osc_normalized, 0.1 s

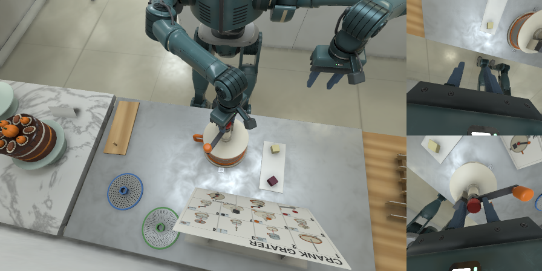R 533 79 1022, 1 -1 -100, 87 -49 1, 38. L 405 330 1110, -1 0 -100, 2 -100 0, 44. Base. Camera 839 103 1648, -37 -14 -92, -19 98 -7

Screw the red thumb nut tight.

[0.000, 0.000, 0.000, 0.002, 0.000, 0.306, 0.31, 0.000, 0.000, 0.000, 0.000, 0.000, 0.000, 0.19, 0.000, 0.000, 0.000]
